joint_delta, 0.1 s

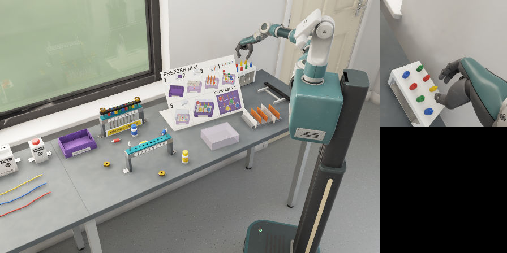R joints 94 100 -102 57 121 -48 -42, 361 -751 167, 8 -2 -100, 97 -21 8, 31, tips 15 24 125, 24 70 126, 6 70 126, -10 40 66, -21 39 60. Torso joints 702. Base. Camera 221 1261 1163, 18 -78 -61, -97 -23 1

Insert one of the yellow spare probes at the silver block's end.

R498499486498516511490501t500500500i500500500l501500500 B500500500
